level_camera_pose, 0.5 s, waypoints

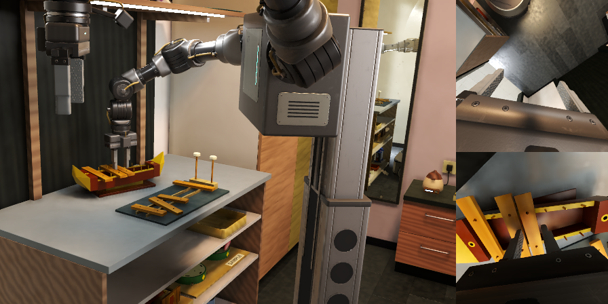R -371 499 1720, 0 100 0, 74 0 67, 37. L -247 121 776, 0 100 0, 13 0 -99, 110. Base. Camera 588, 1 24 97, 100 -5 0
R407625680500600500574500567037 L438530444500600500513500401110 B500500500

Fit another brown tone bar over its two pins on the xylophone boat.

R412620674500600500574500567041
